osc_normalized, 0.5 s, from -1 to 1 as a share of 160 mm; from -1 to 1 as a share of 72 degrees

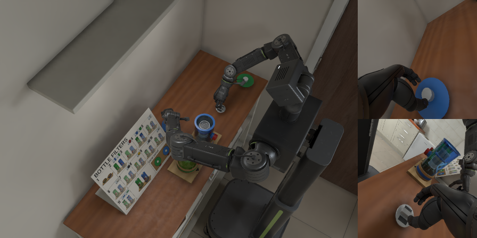R 409 -259 55, -1 0 -100, 1 100 0, 33, tips 13 18 104, 20 63 105, 5 65 105, -9 34 55, -18 33 49. L 587 -21 57, 0 0 -100, -71 71 0, 39, tips 13 -14 104, 20 -66 105, 5 -67 105, -9 -34 55, -18 -33 50. Base. Camera 21 826 1704, 28 -45 -85, -85 -53 0

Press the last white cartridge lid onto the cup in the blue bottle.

[0.000, 0.003, -0.120, 0.000, 0.000, 0.000, 0.57, 0.001, 0.027, -0.001, -0.001, -0.018, -0.001, 0.000, -0.019, 0.000, 0.001, -0.001, -0.001, 0.000, 0.000, 0.000, 0.001, 0.001, -0.124, 0.000, 0.000, 0.000, -0.03, 0.000, 0.019, 0.001, 0.000, -0.003, -0.004, 0.000, -0.002, 0.006, 0.000, 0.000, 0.000, 0.000, 0.000, 0.000, 0.000, 0.000, 0.000]
